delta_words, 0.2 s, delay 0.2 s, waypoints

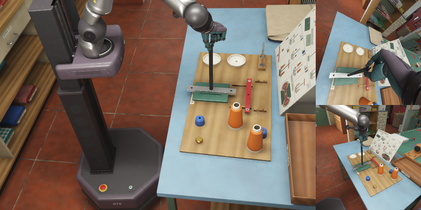R 104 915 1151, 0 100 -1, 60 1 80, 3, tips 14 33 124, 17 58 126, 6 43 68, -10 40 60, -21 40 54. Base. Camera 1186, -8 73 68, 99 11 0

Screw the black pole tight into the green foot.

R left 1 up 1 cw 32 tipright 1 close 3t504519494i502482493m500500497r500501497l500501498 B500500500
